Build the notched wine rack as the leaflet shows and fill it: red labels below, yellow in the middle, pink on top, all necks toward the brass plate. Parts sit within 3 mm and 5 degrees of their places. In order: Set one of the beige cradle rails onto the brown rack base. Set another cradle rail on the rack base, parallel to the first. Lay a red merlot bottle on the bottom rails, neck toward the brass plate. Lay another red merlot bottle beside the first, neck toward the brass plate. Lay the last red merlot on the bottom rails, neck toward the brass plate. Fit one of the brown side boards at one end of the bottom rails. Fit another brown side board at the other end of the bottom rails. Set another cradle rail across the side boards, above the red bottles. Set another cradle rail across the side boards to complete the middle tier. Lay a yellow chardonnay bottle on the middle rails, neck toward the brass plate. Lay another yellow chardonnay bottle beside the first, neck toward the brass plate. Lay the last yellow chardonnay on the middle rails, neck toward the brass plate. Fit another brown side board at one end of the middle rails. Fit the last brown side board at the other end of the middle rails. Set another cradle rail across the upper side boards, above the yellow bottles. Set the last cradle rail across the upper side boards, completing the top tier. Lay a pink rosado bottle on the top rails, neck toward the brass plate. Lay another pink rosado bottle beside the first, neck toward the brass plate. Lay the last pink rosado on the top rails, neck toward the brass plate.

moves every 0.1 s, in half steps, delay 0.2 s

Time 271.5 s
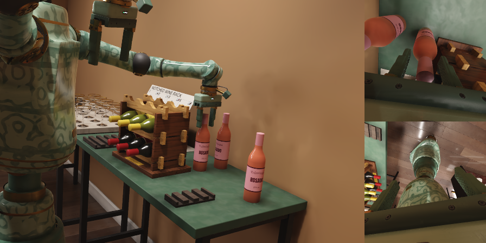C511 R457510470489599512459507409110e431480403 L529574615501600499423500436056e457520632

L498500499500500500460
L498500499500500500460
L497498501500500500490
L499498502500500500490
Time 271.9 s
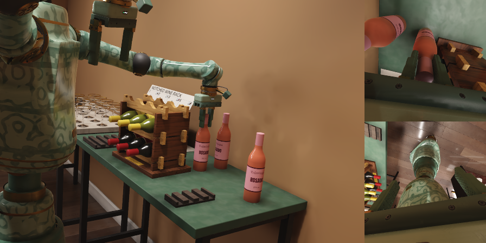C511 R457510470489599512459507409110e431480403 L529574615501600499423500436028e457520632

L500498500500500500490
hold
hold
hold
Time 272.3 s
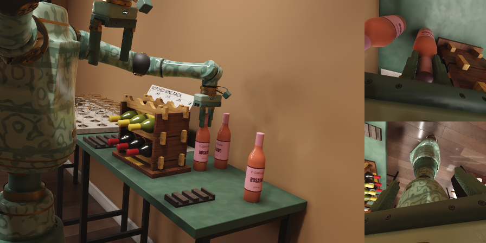C511 R457510470489599512459507409110e431480403 L529574615501600499423500436029e457520632

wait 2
L499486502
L500470500
L500440500
L499416497
L498400499
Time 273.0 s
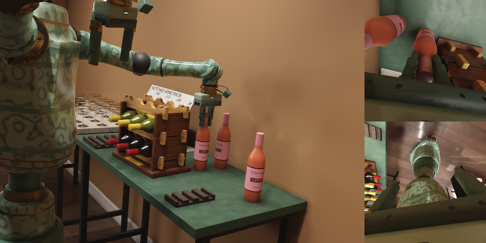C511 R458510470489599512459506409110e431480403 L529571615501600499423500436029e458517632

L500404500
L500426500
L500450500
L500472500
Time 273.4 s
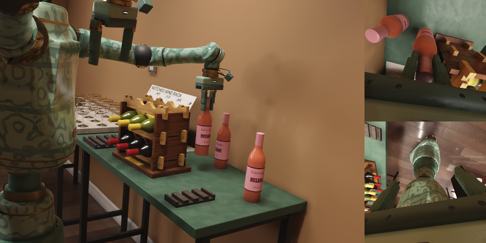C511 R457510470489599512459506409110e431480403 L529553615501600499423500436029e459509633

L500486500
hold
hold
L498490499501500498500
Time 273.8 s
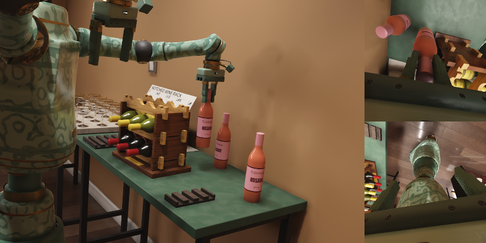C511 R457510470489599512459506409110e431480403 L529549615501600499423500436029e459507633

L499484497502502496500
L501474494505504494500
L503466490507506490500
L503454486509508487500
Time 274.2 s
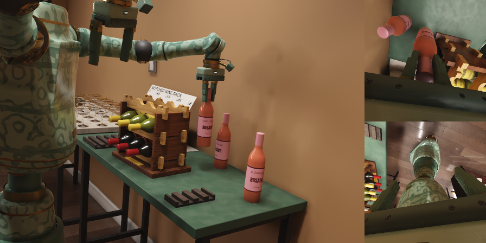C511 R457510470489599512459506409110e431480403 L529547615503600501422503437029e459506634

L504444482512510486500
L507432481514512480500
L509424478516514477500
L508420475515514474500
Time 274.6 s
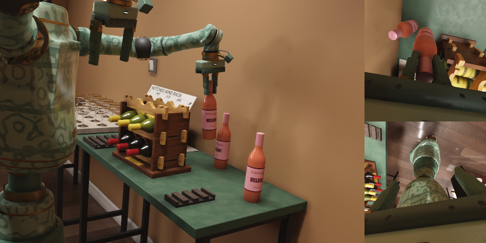C511 R458510470489599512459506409110e431480403 L530537611515598509420517443029e458502635

L508418475515514474500
L508418475515514474500
L508420475514514476500
L507428477512512477500
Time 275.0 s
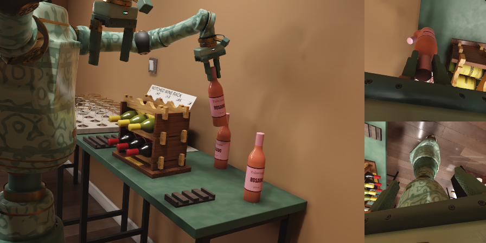C511 R457510470489599512459506409110e431480403 L532521607534593517419538454028e458497635

L505436480509510478500
L504448484507508481500
L504458488507506486500
L502470492505504489500
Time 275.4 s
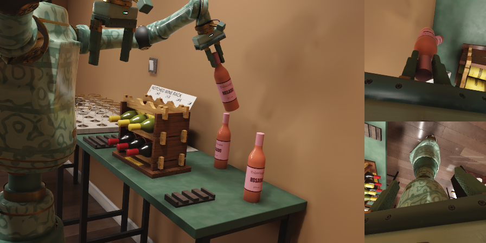C511 R457510470489599512459506409110e431480403 L534509602548585520423552463028e458493635

L501478494504504491500
hold
hold
L498494499502500496500
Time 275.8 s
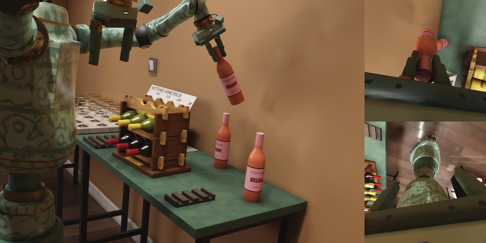C511 R457510470489599512459506409110e431480403 L535505601553582520425557467028e458492634

hold
L496494498
hold
B497497503
